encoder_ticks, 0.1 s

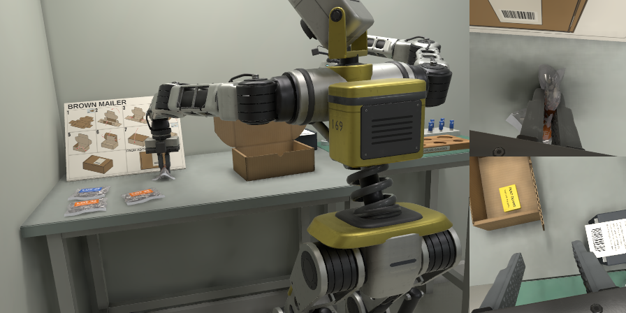R joints 106 39 -92 68 120 -84 -61, 553 -172 234, 7 46 -88, 100 2 9, 56. L joints 91 36 -113 38 109 -77 -14, 584 405 17, 0 0 -100, -24 -97 0, 10. Torso joints 337. Base. Camera -831 494 386, 95 -23 -23, -25 -97 -7
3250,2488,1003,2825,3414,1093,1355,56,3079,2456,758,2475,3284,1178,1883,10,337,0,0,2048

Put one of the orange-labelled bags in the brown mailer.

3251,2490,1003,2828,3414,1093,1356,56,3115,2470,766,2502,3275,1143,1895,6,337,0,0,2048
